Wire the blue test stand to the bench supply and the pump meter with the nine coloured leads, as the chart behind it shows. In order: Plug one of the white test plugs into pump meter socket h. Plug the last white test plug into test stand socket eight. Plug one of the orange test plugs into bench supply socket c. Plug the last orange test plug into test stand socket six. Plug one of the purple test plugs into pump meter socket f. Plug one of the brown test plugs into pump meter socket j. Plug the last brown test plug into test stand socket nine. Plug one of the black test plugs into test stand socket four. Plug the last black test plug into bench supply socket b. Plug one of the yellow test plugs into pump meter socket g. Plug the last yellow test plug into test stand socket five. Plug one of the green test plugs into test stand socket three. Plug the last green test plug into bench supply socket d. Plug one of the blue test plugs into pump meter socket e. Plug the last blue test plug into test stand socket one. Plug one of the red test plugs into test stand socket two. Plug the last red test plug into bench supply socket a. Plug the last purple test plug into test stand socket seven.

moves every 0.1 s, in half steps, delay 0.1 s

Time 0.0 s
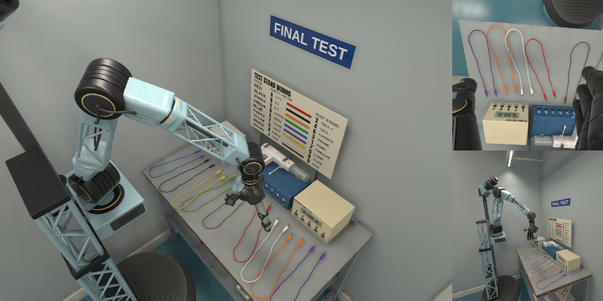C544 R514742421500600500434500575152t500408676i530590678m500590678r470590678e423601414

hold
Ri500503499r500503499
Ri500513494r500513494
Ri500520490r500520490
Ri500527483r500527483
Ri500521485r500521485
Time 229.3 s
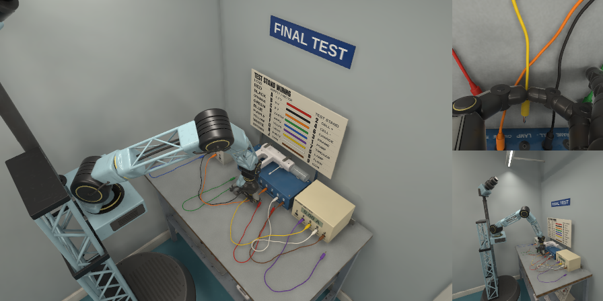C544 R518827502498599511432491573000t500488658i530595676m500508661r470603672e486661442

R496482500
R498472500
R498472500
R502480500
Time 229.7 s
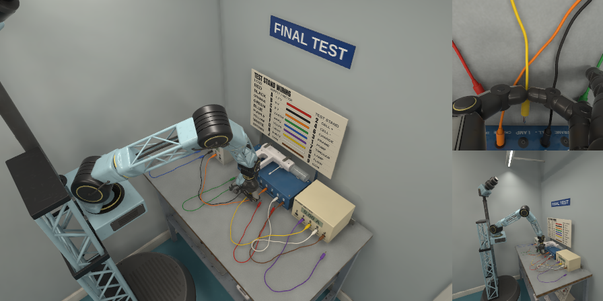C544 R517824502498600508432493573000t500488659i530595676m500508661r470596676e484658444

hold
hold
R500500500498500500500
hold
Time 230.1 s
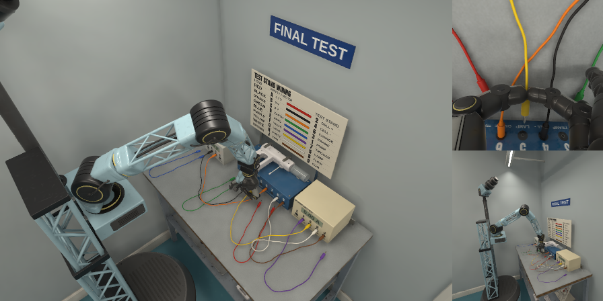C544 R517822503499600506431495573000t500488659i530595676m500508661r470595676e483656445

Ri500503498r500503498
Ri500506497r500506497
hold
Ri500506497r500506497
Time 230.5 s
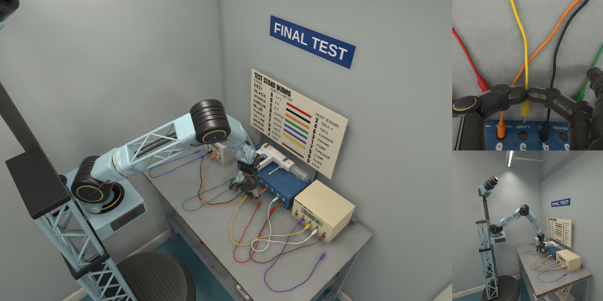C544 R517822502499600505431495573000t500488659i530597675m500508661r470598675e482655446

Ri500506497r500506497
Ri500506497r500506497
Ri500505497r500505497
Ri500505497r500505497
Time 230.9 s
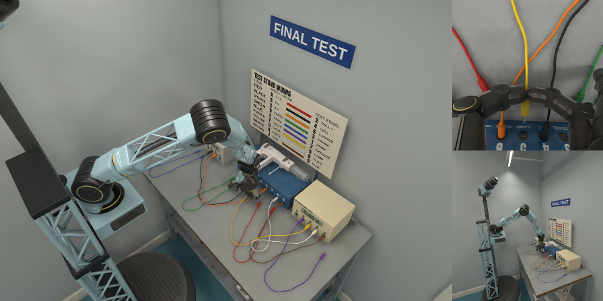C544 R517822502499600505431495573000t500488659i530605671m500508661r470605671e482655446

hold
hold
R506492506498500498500
R514486514496500498500
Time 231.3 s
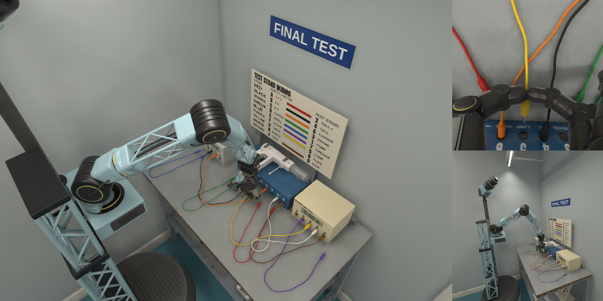C544 R517822502499600505432495573000t500488659i530610669m500508661r470610669e483655446

R525492523494500496500
R529508527
R525516523496500498500
R514516516
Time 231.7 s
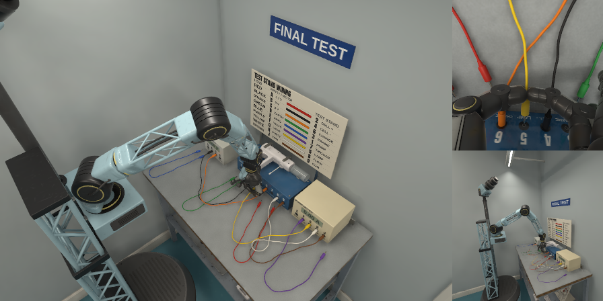C544 R522821507501600502432499573000t500488659i530610669m500508661r470610668e482656451

R506508508
R502502502
hold
hold
hold
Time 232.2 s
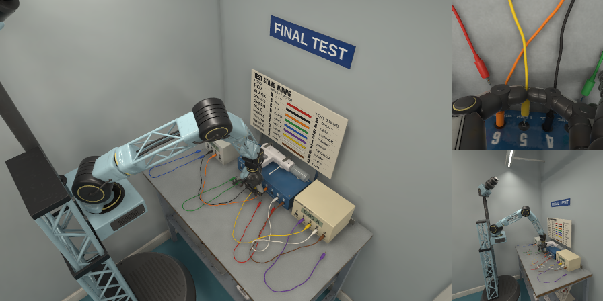C544 R524823508501600501431500573000t500488659i530610669m500508661r470610668e483659453

R502500502
hold
R504500504
R506500506
R508502508
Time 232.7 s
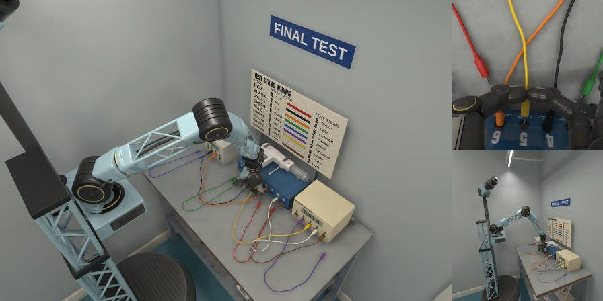C544 R524823509501600501431500573000t500488659i530610669m500508661r470610668e484659453

R508504508
R506506506
R508506506
R508504508
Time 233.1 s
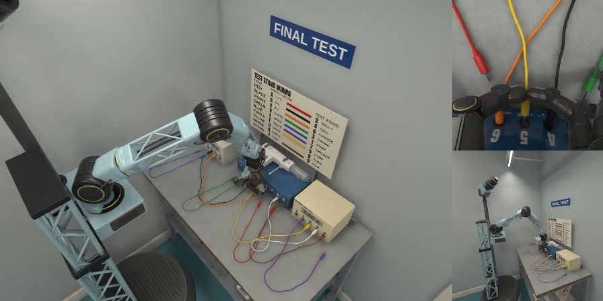C544 R525823510501600501432500573000t500488659i530610669m500508661r470610668e484661454

R508502508
R506496508
R506490508
R500502500500500500500
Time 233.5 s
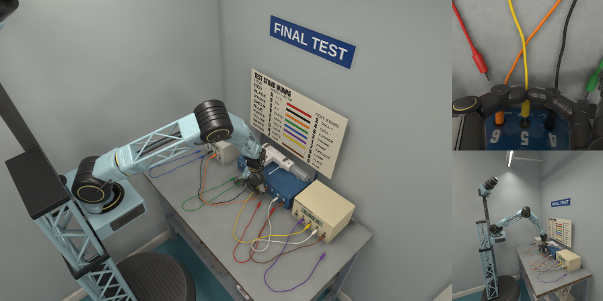C544 R526824510501600501432500573000t500488659i530610669m500508661r470610668e484661454

hold
hold
hold
hold
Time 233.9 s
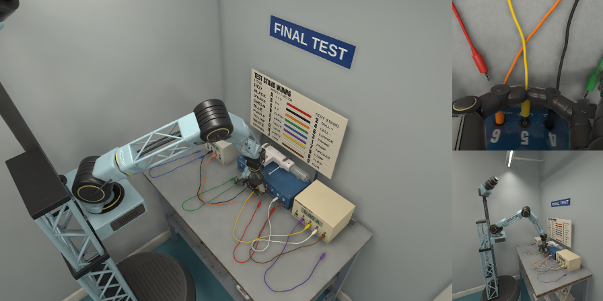C544 R526824510501600501432500574000t500488659i530610669m500508661r470610668e484661454

hold
R502502502
R504500504
R504500506
R506498506
R506496506
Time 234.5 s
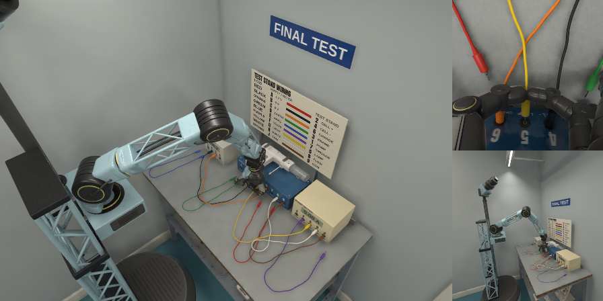C544 R526824510501600501432500574000t500488659i530610669m500508661r470610668e484661454

R506494508
R506492508i500504497r500505497
R508490510
R508490510i500504497r500502498
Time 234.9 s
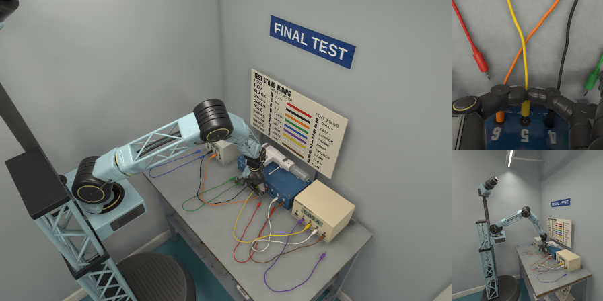C544 R526823510501600501432500574000t500488659i530611668m500508661r470612667e484661454

R506490508i500505497m500492496r500502498
R506492508i500504497
Rt500504498
hold
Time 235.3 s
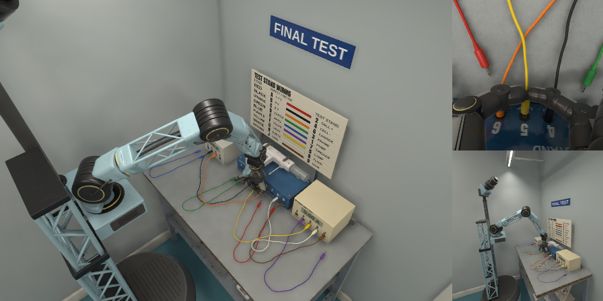C544 R527821511501600501432500573000t500487659i530618663m500508661r470615665e484660454

hold
R504498504502498498500
R506498506502496498500
R508498508504494496500
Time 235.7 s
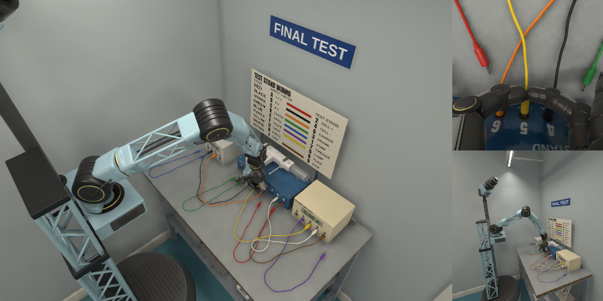C544 R527821511501600501432500573000t500487659i530612667m500508661r470616664e484660454

R510498510506492494500
R512498510506492494500
R514498512506492494500
R514500512504492496500
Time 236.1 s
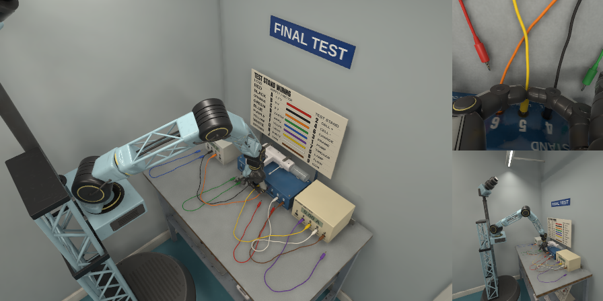C544 R528821512504600504428500570000t500487660i530612667m500508661r470616664e484660453

R516500513i500502498r500502499
R516500515
R500500500502500500500i500502498r500501499
R500500500i500502498m500494497r500502498
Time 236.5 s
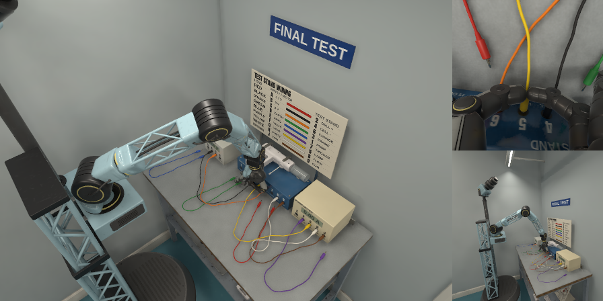C544 R528821512505600505427500568000t500487660i530609669m500508661r470618663e484660453

Ri500502499
Rt500503498r500502498
hold
hold
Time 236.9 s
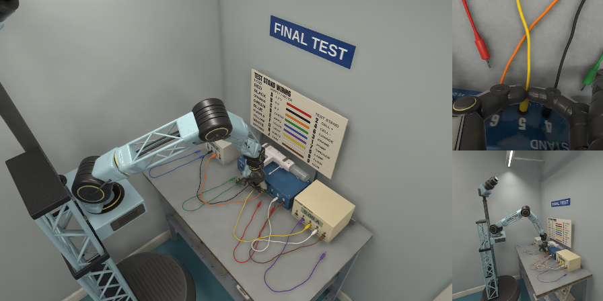C544 R528821512505600506427500568000t500487660i530608671m500508661r470615665e484659453

R504500502
R506498504502502498500
R508496506502504498500
R510496510502506498500
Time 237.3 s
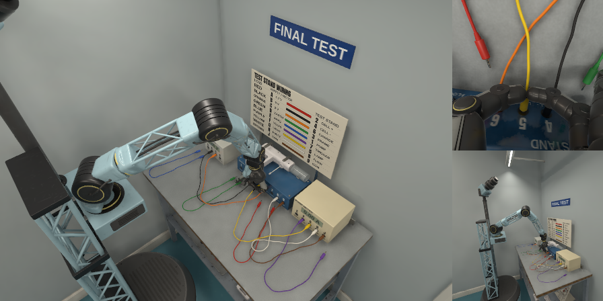C544 R528821512506600506427500569000t500486660i530609670m500508661r470613667e484659453

R512498510502506498500
R512498512502506498500
R512498512i500502499r500502498
R514498512t500502499
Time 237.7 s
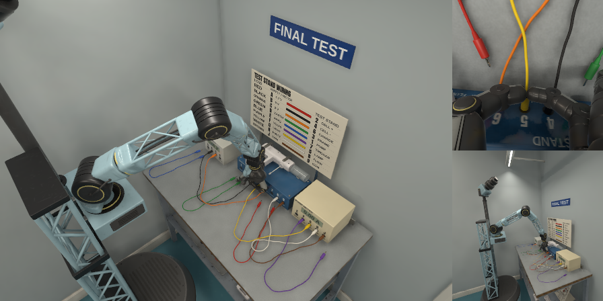C544 R529821513507600506431500572000t500487660i530609670m500508662r470613667e483659454

R516498513i500502499r500502498
R516498515i500502499r500502498
R500500502502500500500i500502499r500502498
Rr500502499
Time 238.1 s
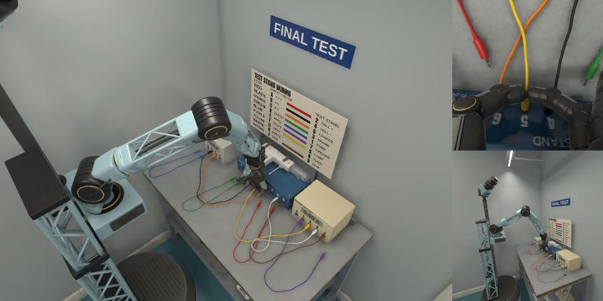C544 R529821513506600506431500572000t500486660i530611668m500508662r470608670e483659454

R502500500t500501499i500502499r500502499
hold
hold
Ri500502498r500502499
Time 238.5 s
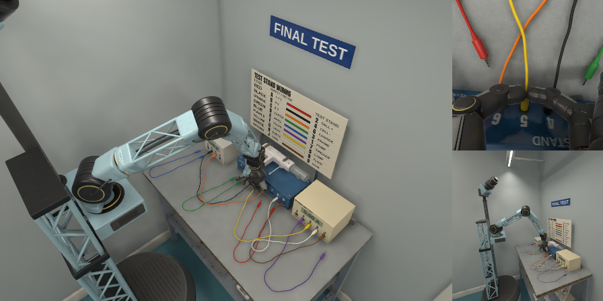C544 R529821513506600506431500573000t500486660i530613667m500508662r470609670e483658454

Rt500501500i500501500m500497499r500501499
Rt500501500i500499501m500500501r500499501
Rt500499500m500501500
hold
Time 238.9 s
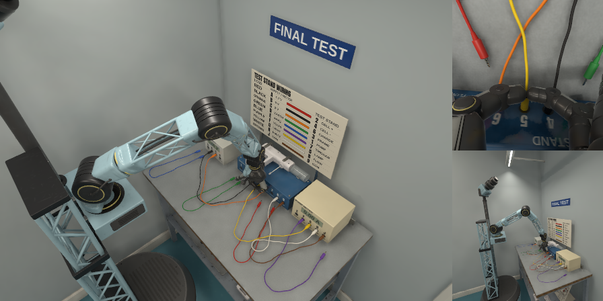C544 R529821513506600506431500572000t500486660i530613666m500508662r470607671e483658454

R502500502t500498500m500502500
Rt500497500m500502500
Rt500493500i500501499m500506500r500502499
Rt500489500i500506495m500509499r500509494
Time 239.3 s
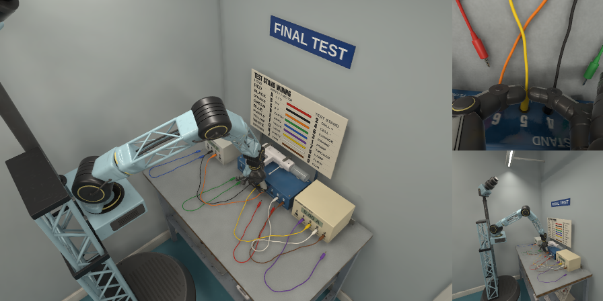C544 R529821513506600507431500572002t500485659i530612667m500510662r470608670e483658454

Rt500486501i500509492m500510499
Rt500487500i500511491r500506496
Rt500491499i500509493m500503499r500505496
Rt500493499i500505496r500506495
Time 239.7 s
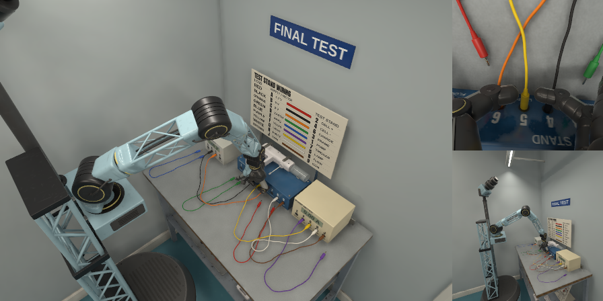C544 R529821513507600507431500572024t500474658i530617664m500520661r470615665e483658454

Rt500496499i500505496r500508493
Rt500498500i500505496r500507494
R498494498t500499501
R496484494t500501502
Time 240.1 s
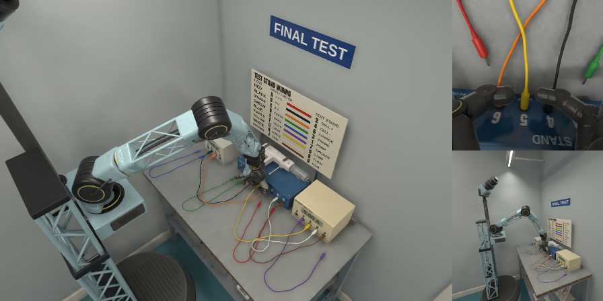C544 R529821513507600507431500572027t500471656i530623659m500520660r470624658e483658454

R496480494t500503502
Rt500506501
R498498500500500500500t500506500
hold
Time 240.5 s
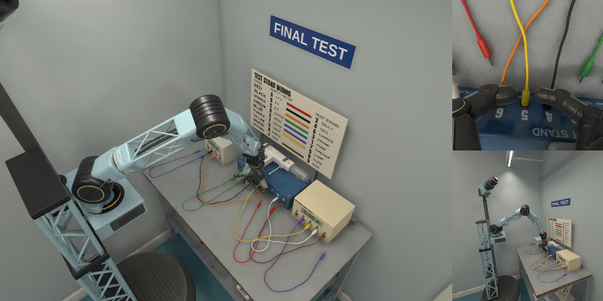C544 R528818512507600507431500572024t500474658i530625657m500520660r470625657e482656453

hold
R500498500
R500496500
R500482500
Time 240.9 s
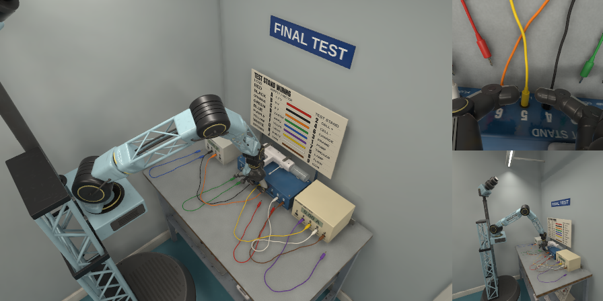C544 R528818513507600507431500572021t500477658i530625657m500520660r470625657e482656453

R496464502
R480448509500498502500
R459444517500496504500
R429458528500494506500
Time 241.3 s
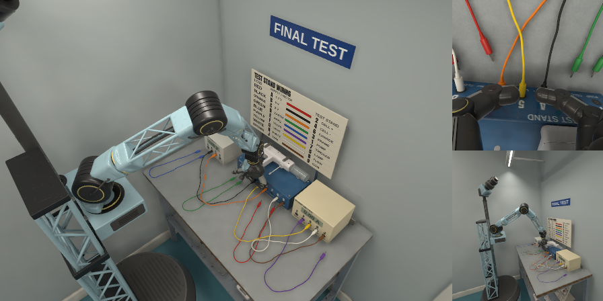C544 R526810514506600507430499572021t500477658i530625657m500520660r470625657e479651452

R409474539500492508500
R407490541500492510500
R419498535500492510500
R441502524500494508500
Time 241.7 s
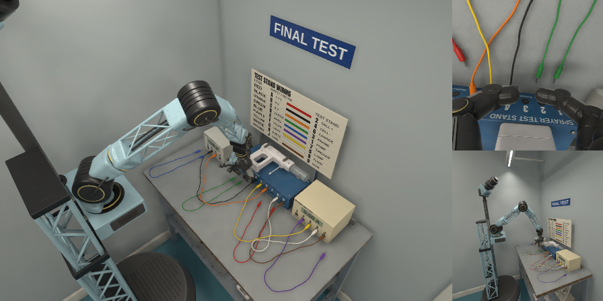C544 R508805521501600507427495568021t500477658i530625657m500520660r470625657e474644454

R462502515
R482500507
R494500502500500502500
hold
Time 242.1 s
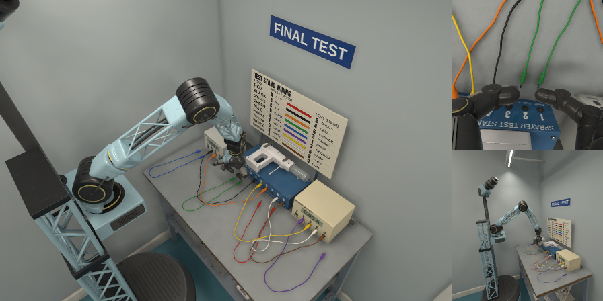C544 R501805524498600507426494567021t500477658i530625657m500520660r470625657e473642457

hold
R500514500498500504500
R500532500498498508500
R500560502496498512500
